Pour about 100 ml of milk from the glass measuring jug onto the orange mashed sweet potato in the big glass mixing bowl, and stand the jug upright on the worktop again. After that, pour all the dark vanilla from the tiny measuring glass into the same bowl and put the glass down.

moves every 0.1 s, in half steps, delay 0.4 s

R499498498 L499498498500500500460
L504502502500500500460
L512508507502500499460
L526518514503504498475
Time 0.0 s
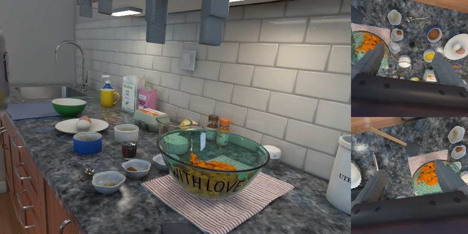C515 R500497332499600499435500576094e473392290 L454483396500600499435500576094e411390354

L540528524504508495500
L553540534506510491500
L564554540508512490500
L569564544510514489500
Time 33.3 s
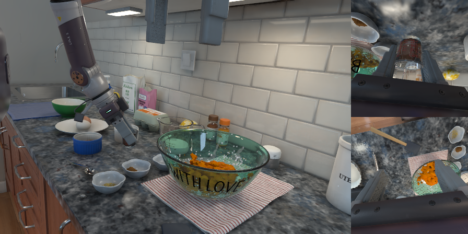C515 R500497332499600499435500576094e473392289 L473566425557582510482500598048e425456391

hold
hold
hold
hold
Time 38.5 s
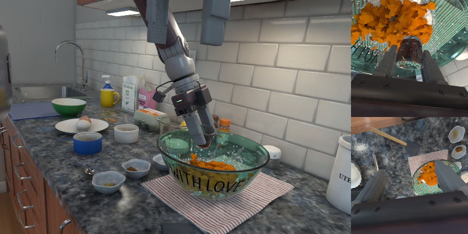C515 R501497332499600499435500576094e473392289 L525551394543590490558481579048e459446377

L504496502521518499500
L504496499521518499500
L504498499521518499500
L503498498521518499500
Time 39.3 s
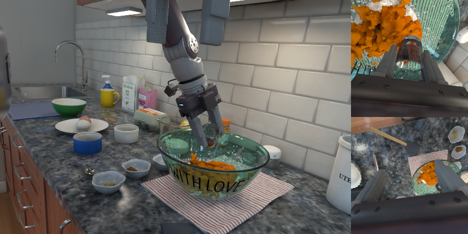C515 R500497332499600499435500576094e473392289 L527551394541591507577461551048e462445372

L502498499522516493500
L502498499522514493500
Re501498502 L502496496522514490500e481520481
L502496496522514490500
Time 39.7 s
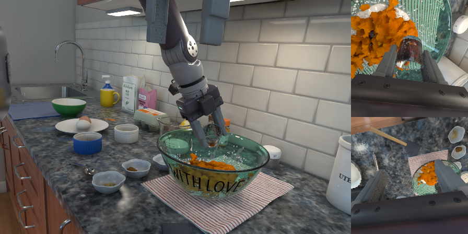C515 R500497332499600499435500576094e473392289 L529551394545588515582452533048e462445369

L502496496522514490500
L502496496522512490500
L502496496524512489500
Re503500501 L502496496523512488500e488518489
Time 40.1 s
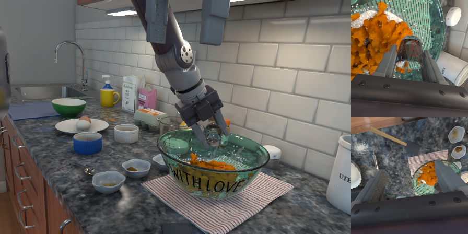C515 R500497332499600499435500576094e473392289 L530551394552582523581444515048e459448366

L501494494523512488500
L499494496523510488500
L499494496522510486500
L499494496522510486500
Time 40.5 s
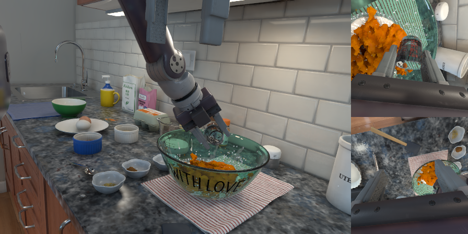C515 R500497332499600499435500576094e473392290 L531550394560573531578437497048e457451363

L501492494523510485500
L500492493525512484500
L498488494526512481500
L497482492527512480500
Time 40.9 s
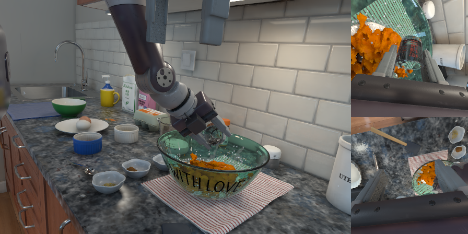C515 R500497332499600499435500576094e473391290 L531550393570562537571432480048e455455361

L497474492529512479500
L496468491528512477500
L496464491527512475500
L496464493525510476500
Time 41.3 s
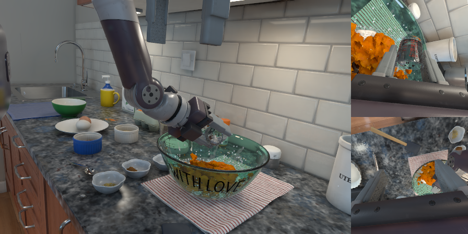C515 R500497332499600499435500576094e473392290 L531548392579546540560429462048e454460359

L496472493521508481500
L495480496516506487500
L496488498e504506502
L499494498501500497500e506500501
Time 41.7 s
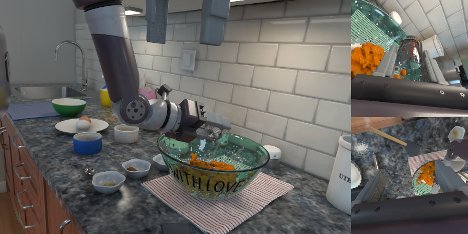C515 R500497332499600499435500576094e473392290 L531542390588524540544431443048e452465359

Le504502499
L497500499500500500500
hold
hold
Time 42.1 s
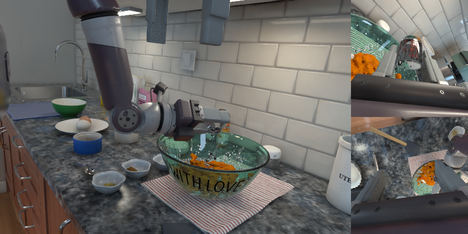C515 R500497332499600499435500576094e473391290 L530538389592510538535434434048e452467360

hold
hold
hold
hold
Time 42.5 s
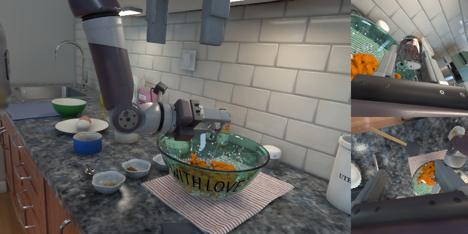C515 R500497332499600499435500576094e473391290 L531538389592510538535434434048e452467360

hold
hold
hold
hold
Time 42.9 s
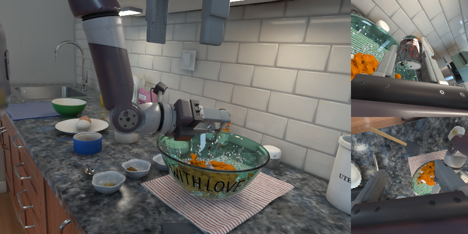C515 R500497332499600499435500576094e473391290 L531538389592510538535434434048e452467360

hold
hold
hold
hold
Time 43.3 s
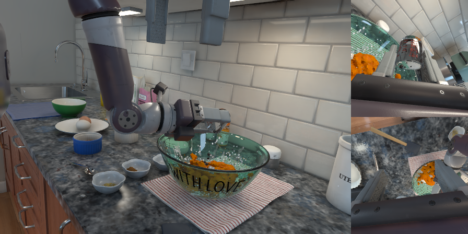C515 R500497332499600499435500576094e473391290 L531538389592510538535434434048e452467360

hold
hold
hold
hold
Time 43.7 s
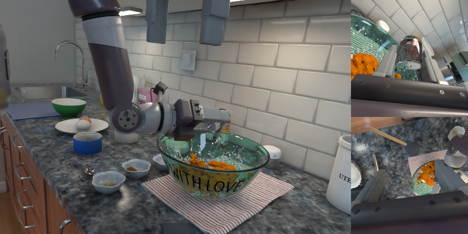C515 R500497332499600499435500576094e473391290 L531538389592510538535434434048e452467360

hold
hold
hold
hold
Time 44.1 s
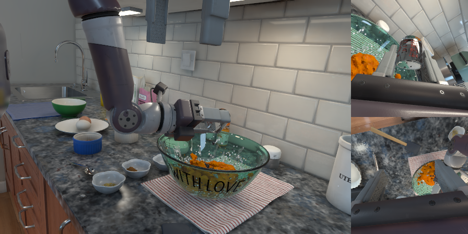C515 R500497332499600499435500576094e473391290 L531538389592510538535434434048e452467360

hold
hold
hold
hold
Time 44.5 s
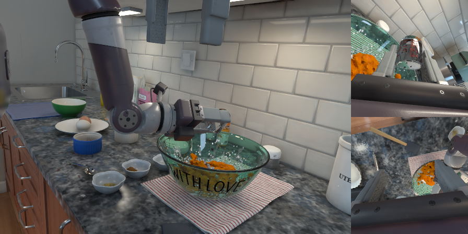C515 R500497332499600499435500576094e473391290 L531538389592510538535434434048e452467360

hold
hold
hold
hold
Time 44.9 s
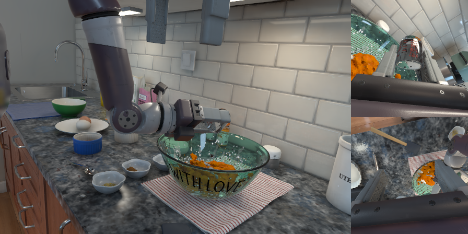C515 R500497332499600499435500576094e473391290 L531538389592510538535434434048e452467360

hold
hold
hold
hold
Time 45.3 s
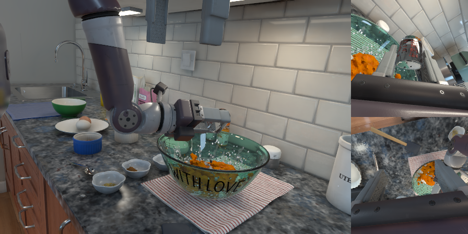C515 R500497332499600499435500576094e473391290 L531538389592510538535434434048e452467360

hold
hold
hold
hold
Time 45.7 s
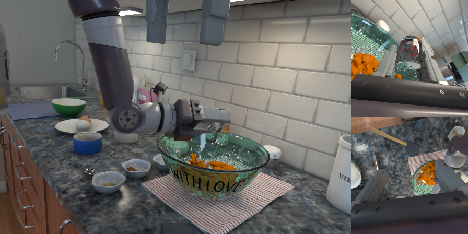C515 R500497332499600499435500576094e473391290 L531538389592510538535434434048e452467360

hold
hold
hold
hold
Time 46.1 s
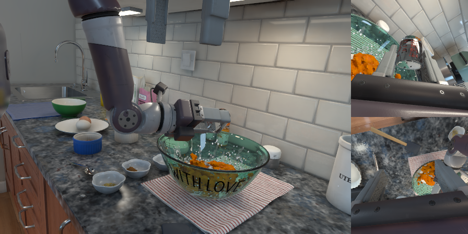C515 R500497332499600499435500576094e473391290 L531538389592510538535434434048e452467360

hold
hold
hold
hold
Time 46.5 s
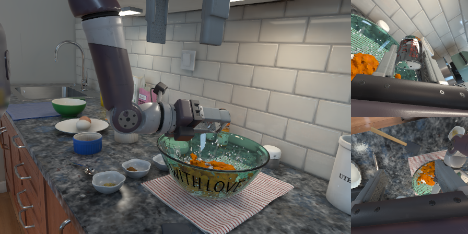C515 R500497332499600499435500576094e473391290 L531538389592510538535434434048e452467360

hold
hold
hold
L498504501495498503500
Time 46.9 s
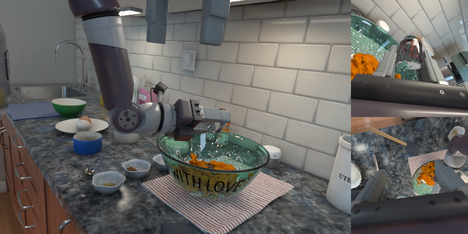C515 R500497332499600499435500576094e473391290 L531538389592510538535434434048e452467360

L499510503491496508500
L501520504484494515500
L502528506477490520500
L499532506474488522500
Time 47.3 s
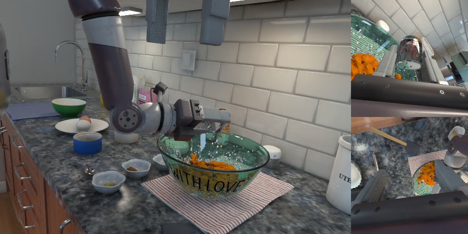C515 R500497332499600499435500576094e473391290 L531538389592510538535434434048e452467360

L499532506472488523500
L499526506470488524500
L499518506470488524500
L496510505471488521500
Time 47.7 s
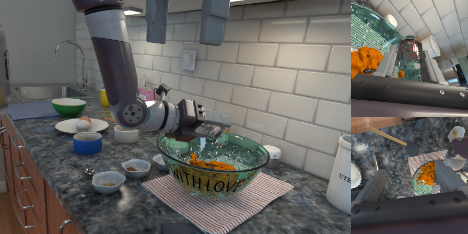C515 R500497332499600499435500576094e473391290 L531542391588524540544430443048e453465359

L497504507470486520500
L494504506470486520500
L496504505470486520500
L493504504469486518500
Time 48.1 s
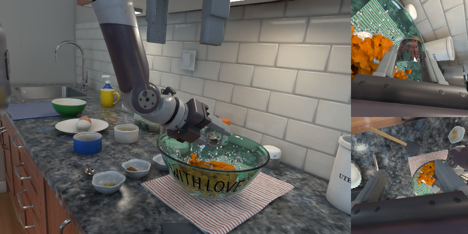C515 R500497332499600499435500576094e473391290 L531548392579547540561429463048e455459360

L493502504469484515500
L493500504469482515500
L492500503469482515500
L491500501470482512500
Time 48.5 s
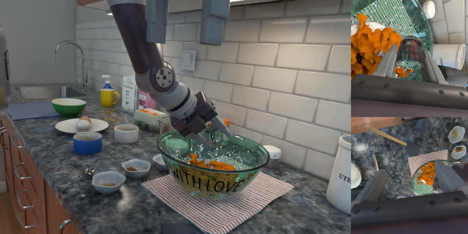C515 R500497332499600499435500576094e473391290 L531550393567566535573433486048e456453362

L491498501470482510500
L491498501469480508500
L491498501469478508500
L489498502469476508500
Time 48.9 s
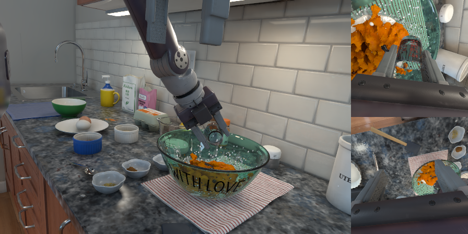C515 R500497332499600499435500576094e473391290 L530551394554580526581442510048e458449365

L488500500471476507500
L489500498472476504500
L489500498472476501500
L491498497474474500500
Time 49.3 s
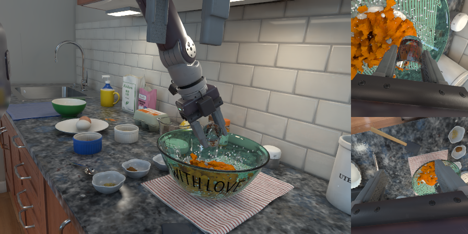C515 R500497332499600499435500576094e473391290 L529551394547587516581451531048e461445369

L490498495473474499500
L490498495472474497500
L489496498472476497500
L482486505475476497500
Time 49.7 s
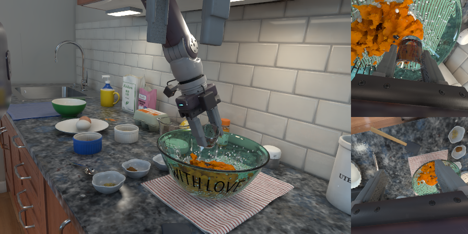C515 R500497332499600499435500576094e473391290 L527551394541591503574465557048e462445373

L470474512476476496500
L451462527482474495500
L432458539485470495500
L420468545488470496500
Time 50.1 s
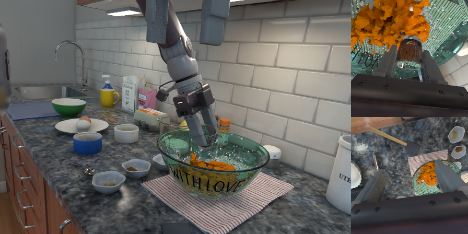C515 R500497332499600499435500576094e473391290 L525551394542590493561478576048e459446376

L412482548488472496500
L410492549491472497500
L411498551491472497500
L413502549490472495500e448494527
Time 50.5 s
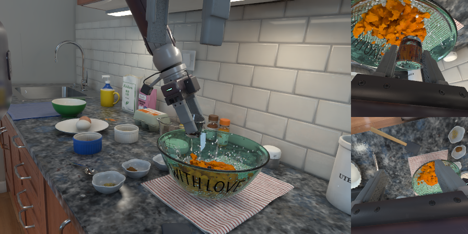C515 R500497332499600499435500576094e473391290 L518545398547588489546487588048e451440380

Re499502498 L410504549491472494500
L412508548494470494500
L415518546495468496500
L431540537497466499500
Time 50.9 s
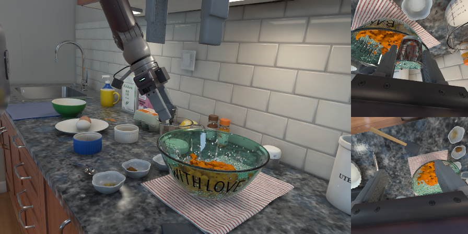C515 R500497332499600499435500576094e473391290 L498542410553585492523494597048e438437384

L451568527498466501500
L475588514501474502500
L492594503501486502500
Re502500499 L497588499e510576512
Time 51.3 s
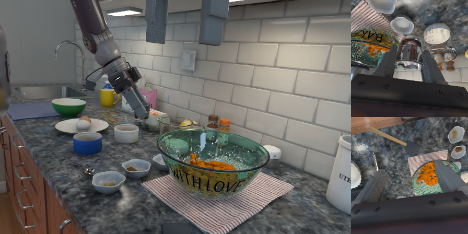C515 R500497332499600499435500576094e473392290 L480544421558582500501500600048e426438388

Re498500501 L499574498503498501500e509566513
L498552497
L497536495
L499524496
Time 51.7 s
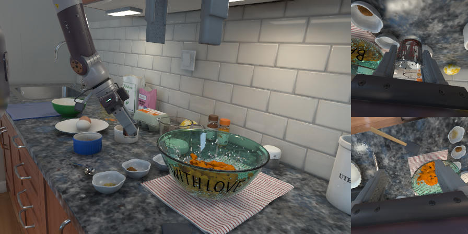C515 R500497332499600499435500576094e473392290 L473561425557582509483501598048e425452391

L501516497500500500524
L501508497
hold
hold
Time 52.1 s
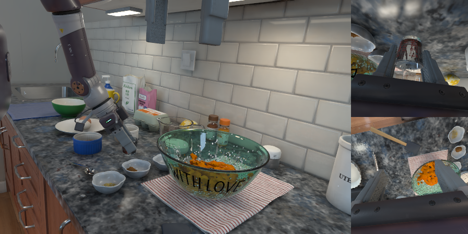C515 R500497332499600499435500576094e473392290 L473573425557582510482500598048e426463393

L496496498
L491488497
L485476495
L474456493
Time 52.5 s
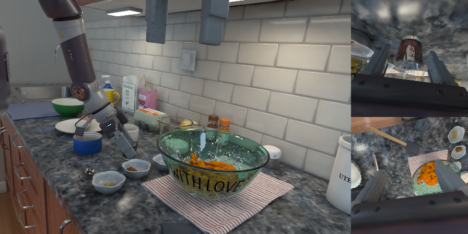C515 R500497332499600499435500576094e473392290 L473576425557582510482500598072e426465393

L465438490
L461422487
L462412489
L468412492
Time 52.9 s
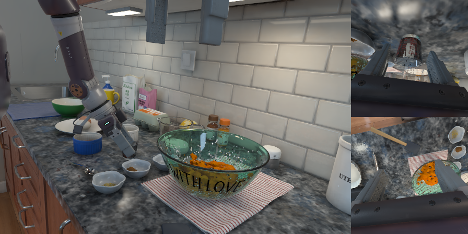C515 R500497332499600499435500576094e473392290 L472574425557582511482500598072e425463392

L478422493
L487444494
L492462495
L496480498
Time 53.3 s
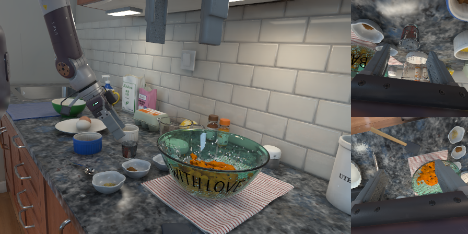C515 R500497332499600499435500576094e473392290 L464558423557582511481500598072e419448389

hold
hold
hold
hold
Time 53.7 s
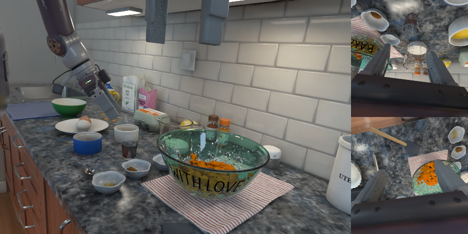C515 R500497332499600499435500576094e473392290 L460545422557582511481500598072e415437385

hold
hold
hold
hold
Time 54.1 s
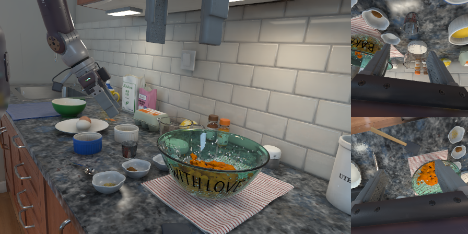C515 R500497332499600499435500576094e473392290 L460545423557582510482500598072e415436385

hold
hold
hold
hold
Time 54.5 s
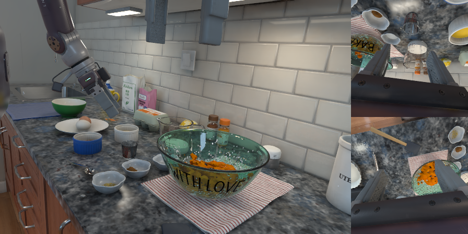C515 R500497332499600499435500576094e473392290 L460545423557582510482500598072e415436385

hold
hold
hold
hold
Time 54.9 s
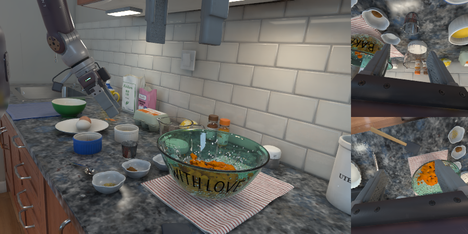C515 R500497332499600499435500576094e473392290 L460545423557582510482500598072e415436385

hold
hold
hold
hold
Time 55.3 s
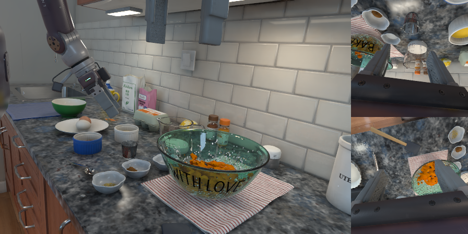C515 R500497332499600499435500576094e473392290 L460545423557582510482500598072e415436385

hold
hold
hold
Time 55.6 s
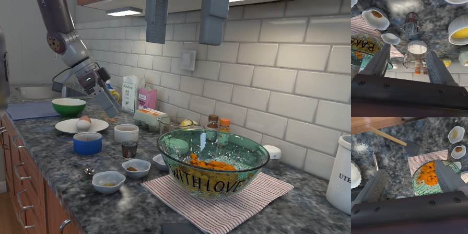C515 R500497332499600499435500576094e473392290 L460545423557582510482500598072e415436385

hold
hold
hold
hold
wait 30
done
